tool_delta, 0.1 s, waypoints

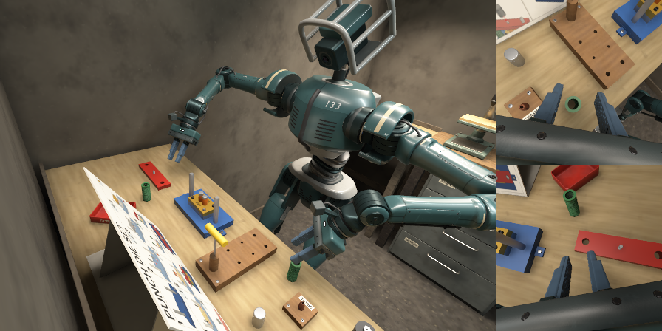R -223 495 850, -27 78 -56, -90 0 44, 25. L 180 491 449, -58 81 10, 18 0 98, 48. Base. Camera 594, 6 50 86, 99 -11 0

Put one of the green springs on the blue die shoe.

R500501500499500501500 L487496507500500500500 B500500500
